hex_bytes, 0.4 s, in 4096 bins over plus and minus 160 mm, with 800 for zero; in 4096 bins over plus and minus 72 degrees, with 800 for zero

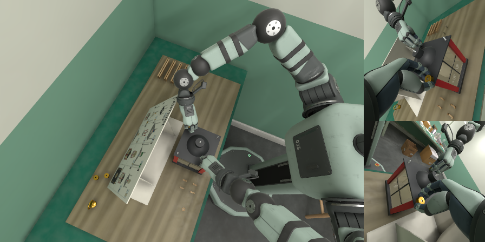R 92 688 268, 2 100 -6, 27 -7 -96, 15, tips 13 24 104, 20 51 105, 5 53 106, -8 34 52. L 157 688 104, -3 100 5, 60 6 -80, 15, tips 13 -26 105, 20 -53 105, 5 -52 105, -8 -34 51. Base. Camera 880, 8 92 38, 100 -8 0

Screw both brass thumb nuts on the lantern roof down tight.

7FE8058047FE7B5CD5FE38008008008008008008008008008008007E78088057FA80E857CDDFF57FC7F58027F780F8078018028008007F97E1800800800
